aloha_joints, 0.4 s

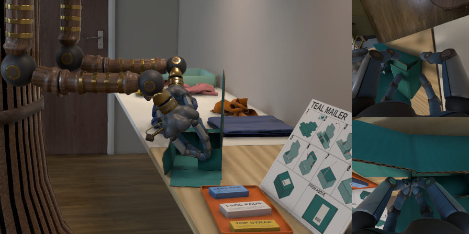R joints 20 -12 -24 103 1 -55 -50, 619 -147 858, 60 12 -79, 47 75 47, 2, tips 0 -10 177, 12 2 178, 1 12 178, -11 0 177. L joints 15 -9 -7 102 42 -91 -49, 495 93 878, 10 -67 -73, -69 48 -54, 80, tips 0 50 178, 49 0 179, 0 -50 178, -49 0 179. Torso joints 576. Base. Camera 738 -1822 1323, -12 97 -20, 99 13 3
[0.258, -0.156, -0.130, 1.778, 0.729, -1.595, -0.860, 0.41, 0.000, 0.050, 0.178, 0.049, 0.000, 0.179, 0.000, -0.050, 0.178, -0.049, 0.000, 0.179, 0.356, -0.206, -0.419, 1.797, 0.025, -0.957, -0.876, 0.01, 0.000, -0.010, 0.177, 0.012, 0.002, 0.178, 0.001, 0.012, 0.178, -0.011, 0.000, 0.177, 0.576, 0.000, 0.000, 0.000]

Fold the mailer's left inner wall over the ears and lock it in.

[0.154, -0.140, -0.240, 1.862, 0.413, -1.579, -0.629, 0.32, 0.000, 0.031, 0.178, 0.030, 0.000, 0.178, 0.000, -0.050, 0.179, -0.038, 0.000, 0.179, 0.356, -0.198, -0.420, 1.779, 0.028, -0.961, -0.876, 0.00, 0.000, 0.002, 0.170, -0.008, 0.000, 0.166, 0.001, -0.009, 0.165, 0.007, 0.000, 0.166, 0.575, 0.000, 0.000, 0.000]
